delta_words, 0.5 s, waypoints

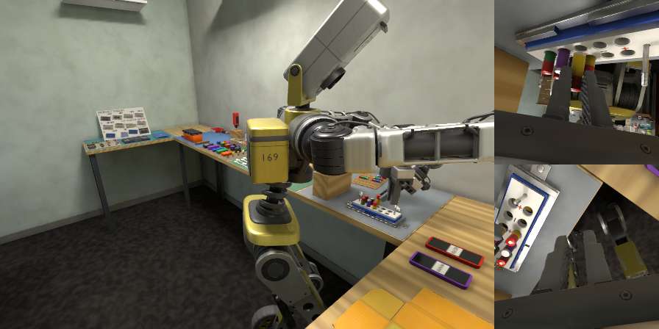R 452 378 695, 1 100 0, -16 0 -99, 16. L 488 430 810, -70 71 7, -10 0 -99, 12. Base. Camera 498, -1 33 94, 100 4 0

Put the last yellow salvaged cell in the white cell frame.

R right 0 L right 1 down 11 tipaway 0 close 12 B500500500
